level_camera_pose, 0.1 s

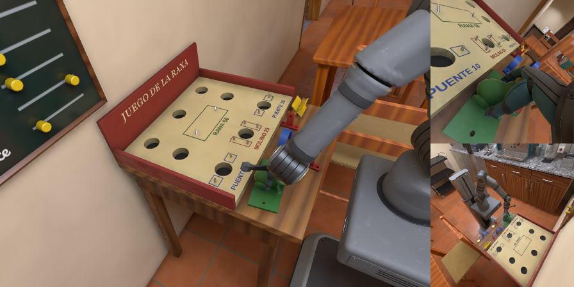R 106 581 448, -16 98 7, 37 0 93, 66, tips 13 1 105, 18 79 105, 3 80 105. Base. Camera 623, -5 70 71, 100 8 0
R527645362484598507537500593066t500500500i500500500m500500500 B500500500

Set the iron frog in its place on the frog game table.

R527647362484598507537500593070t500497500i500502500m500501500
